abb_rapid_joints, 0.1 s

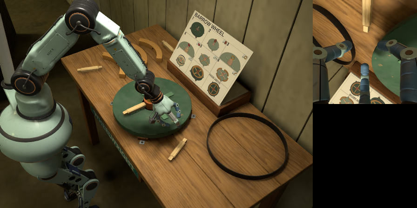R joints 37 31 113 6 0 -128, 445 -362 121, 37 -35 -86, 12 94 -33, 53, tips 0 -35 147, 30 17 147, -30 17 146. Torso joints 291. Base. Camera -123 -1095 1207, 37 58 -73, 84 -54 0
MoveAbsJ [36.6,31.4,112.5,5.7,0.4,-127.7], vmax, fine, tool0;
g_MoveTo 53.0;
Set_thumb [0.0,-34.8,146.6];
Set_index [29.6,17.1,146.8];
Set_middle [-30.0,17.2,146.2];
Set_torso [291.5];
Set_base [0.0,0.0,0.0];

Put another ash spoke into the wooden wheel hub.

MoveAbsJ [40.2,35.6,101.7,3.7,16.0,-114.8], vmax, fine, tool0;
g_MoveTo 53.5;
Set_thumb [0.0,-34.9,146.5];
Set_index [29.9,17.3,146.8];
Set_middle [-30.2,17.3,146.1];
Set_base [0.1,0.0,0.0];
